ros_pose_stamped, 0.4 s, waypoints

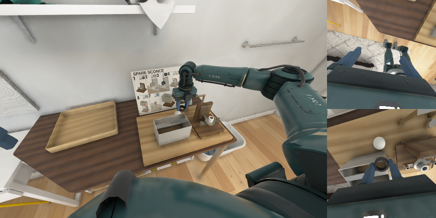R 502 -260 171, 0 0 -100, -1 -100 0, 39. L 311 293 378, 0 0 -100, 0 -100 0, 110. Base. Camera 108 -25 572, 70 -23 -68, -31 -95 0
right_pose: {position: {x: 0.5020, y: -0.2600, z: 0.1714}, orientation: {x: -1.000, y: 0.006, z: -0.001, w: 0.001}}
right_gripper: {position: 0.0388}
left_pose: {position: {x: 0.3112, y: 0.2926, z: 0.3784}, orientation: {x: 1.000, y: 0.000, z: 0.000, w: 0.000}}
left_gripper: {position: 0.1100}
base: {forward: 0.0000, left: 0.0000, turn_left: 0.000}

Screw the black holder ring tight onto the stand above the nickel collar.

right_pose: {position: {x: 0.4332, y: -0.3864, z: 0.1678}, orientation: {x: -1.000, y: 0.014, z: -0.001, w: -0.002}}
right_gripper: {position: 0.0288}
left_pose: {position: {x: 0.3112, y: 0.2925, z: 0.3785}, orientation: {x: 1.000, y: 0.000, z: 0.000, w: 0.000}}
base: {forward: -0.0002, left: 0.0001, turn_left: 0.000}
